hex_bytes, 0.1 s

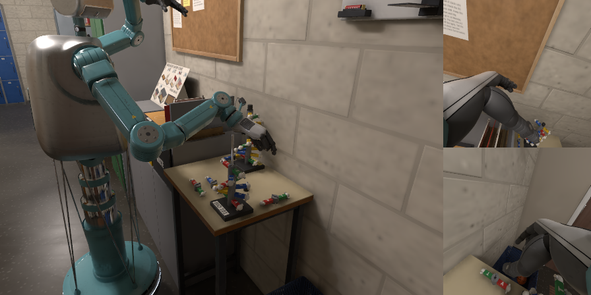R 154 379 895, 47 86 18, 56 -13 -82, 33, tips 15 14 124, 15 80 125, 6 44 74. L -197 -72 1353, 65 55 -52, -61 -3 -79, 96, tips 15 12 123, 21 -106 124, 4 -106 125. Base. Camera 595, 0 38 92, 100 0 0

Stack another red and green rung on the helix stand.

79D7B48D87DA7F78B6A7E800800800800800800800800800800800800800800800000800800800800800800800800800800800800
